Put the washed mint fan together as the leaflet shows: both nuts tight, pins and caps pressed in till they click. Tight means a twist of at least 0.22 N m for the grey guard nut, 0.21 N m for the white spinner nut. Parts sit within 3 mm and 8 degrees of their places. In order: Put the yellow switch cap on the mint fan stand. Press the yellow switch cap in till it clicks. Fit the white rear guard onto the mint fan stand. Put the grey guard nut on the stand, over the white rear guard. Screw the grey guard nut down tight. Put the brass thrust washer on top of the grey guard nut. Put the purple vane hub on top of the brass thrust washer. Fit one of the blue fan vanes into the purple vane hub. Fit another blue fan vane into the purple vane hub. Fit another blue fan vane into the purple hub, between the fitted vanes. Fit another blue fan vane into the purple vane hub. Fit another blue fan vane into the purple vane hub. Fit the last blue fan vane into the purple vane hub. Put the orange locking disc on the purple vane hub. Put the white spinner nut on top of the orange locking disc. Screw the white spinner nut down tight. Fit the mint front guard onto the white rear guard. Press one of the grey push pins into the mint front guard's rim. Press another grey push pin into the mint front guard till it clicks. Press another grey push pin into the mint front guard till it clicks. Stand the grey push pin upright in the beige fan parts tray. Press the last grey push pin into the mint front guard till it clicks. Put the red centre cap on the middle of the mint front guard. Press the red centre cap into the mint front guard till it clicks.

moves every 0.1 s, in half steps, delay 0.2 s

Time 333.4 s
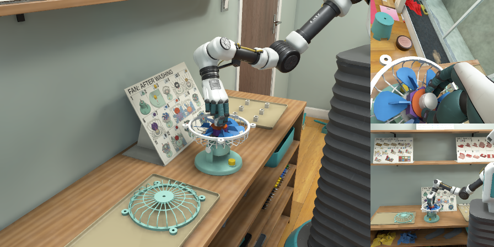C524 R528614512500600500505500400025t514526624i524565625m506566625r490542556l478541551e595576567

R502496500498592502500
R502496500500592500500
R500496500502592500500
R500496500502592500500
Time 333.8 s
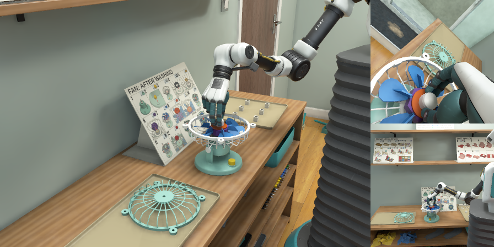C524 R528614512500600499437499423024t514526624i524565625m506566625r490543556l478542551e608585569

R502496500502592500500
R502496500502590500500
R502496500502592500500
R502496502502592500500
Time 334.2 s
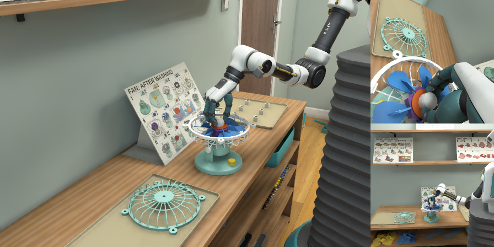C524 R528614512500600499403500478024t515526624i524565625m506566625r490543556l478542551e618589556

R502496500502592500500
R502496502502592500500
R502496502502592500500
R502496502502592500500
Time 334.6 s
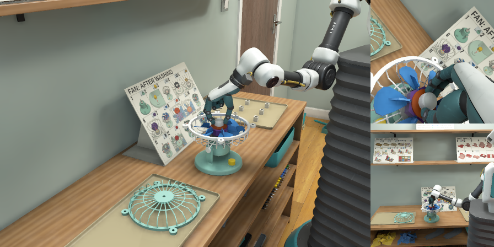C524 R528614512500600500406500535024t515526624i524565625m506566625r490543556l478542551e619585543

R504496503500592502500
R504496503500590502500
R504496501500588500500
R504496503500586500500
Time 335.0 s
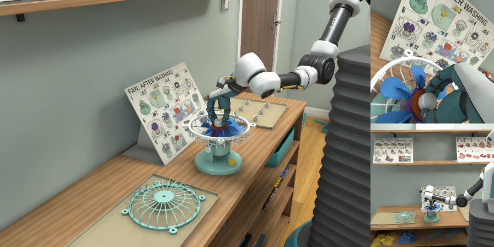C524 R528614512499600500454499589024t515526624i524565625m506565625r490543556l478542551e610575532

R504496503500572500500
R504496503500554500500
R504496503500532500500t502514496i499495499
hold
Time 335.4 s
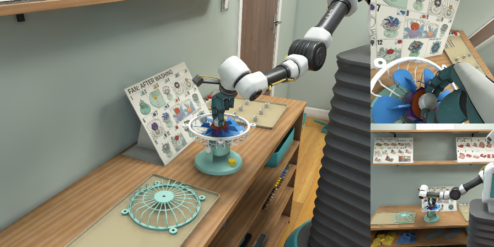C524 R528614513499600501500499600024t515525624i524564625m506565625r490543556l478542551e599560526

hold
R504496501
Rt502512497i500497499m500496498
Rt500505499i500499499m500498499
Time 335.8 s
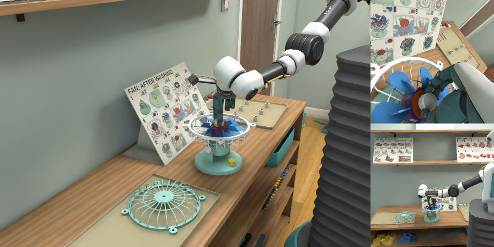C524 R528614513500600501503499600025t515525624i523564625m506565625r490543556l478542551e598558525

Rt500499500i500501500m500501500
Rt500497500i500503500m500503500
Rt500496500i500505500m500505500
Rt500497500
hold
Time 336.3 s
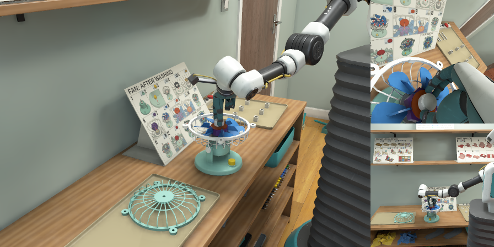C524 R528614513500600501502499600033t515521624i524568625m506569625r490543556l478542551e598558525

Rt500501500i500503500m500502500r500498504l500499501
R504496499500498500500m500502500l501498505
R502496498500480500500r500498507l500499504
R502498500500456500500r500499504l500499503
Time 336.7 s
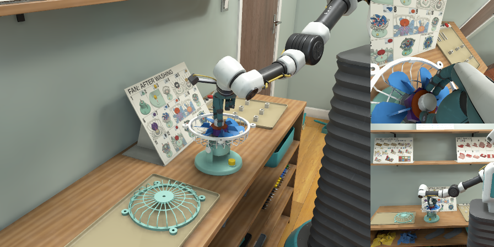C524 R528613513500600501500499600036t515521624i524572625m507572625r490541559l479540554e598558525

R502498500500430500500r499500503l500500502
R502496498500410500500r500500502
R504496499500398500500r500500502l500500502
R504496499500390500500r500500502
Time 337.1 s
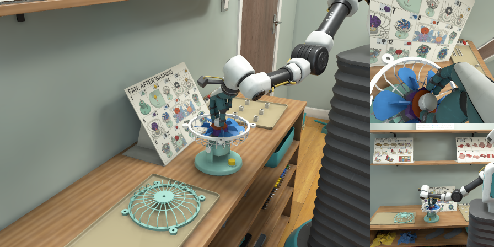C524 R527614513500600500457500590036t515521624i524572625m507572625r490541563l478540557e607572531

R502496500500388502500l500500502
R500496500500390502500l501500501
R500498498500390500500r500499501l501500501
R500496498500388500500
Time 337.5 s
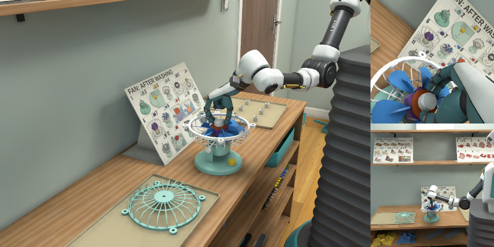C524 R528614513500600500406500533036t515521624i524572625m506572625r490541565l478540559e619585543

R502496498500390502500
R503496496500388502500
R505496497500388500500
R505496497498388498500
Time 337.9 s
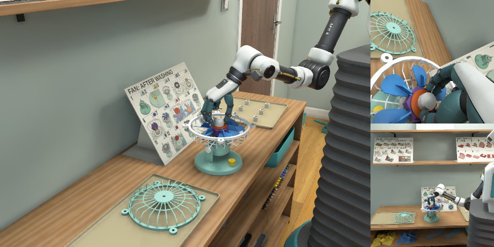C524 R527614512499600501411499455036t515521624i524572625m506572625r490540566l479539559e616589559

R502496498498388498500
R502496498498390498500
R502494498498390498500
R504494499498390498500
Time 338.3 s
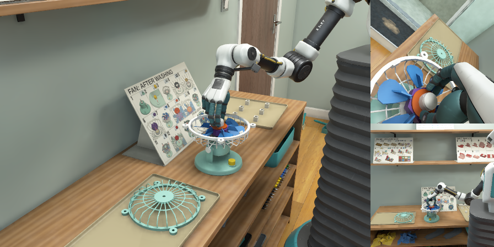C524 R528614512498600501471500404036t515521624i524572625m506572625r490540566l479539559e603582570

R504494501500394498500
R504494501500402498500
R504492499501420496500
R504492501500442498500
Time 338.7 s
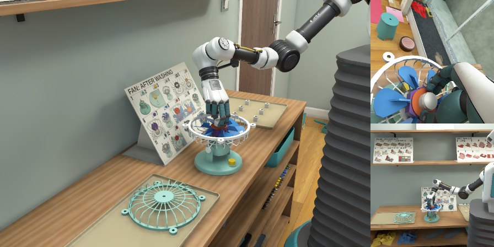C524 R528614512499600500551500414036t515521624i524572625m506572625r490540566l479539559e589568559

R506494501500468500500
R506496501500488500500
hold
hold
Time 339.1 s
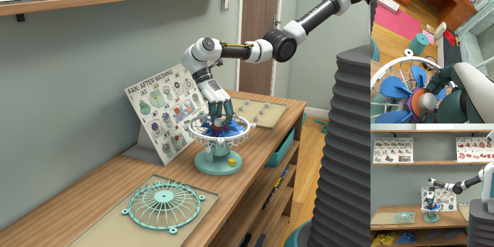C524 R528614512500600500567500426036t515521624i524572625m506572625r490540566l479539559e584560552

hold
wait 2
R502496498
hold
hold
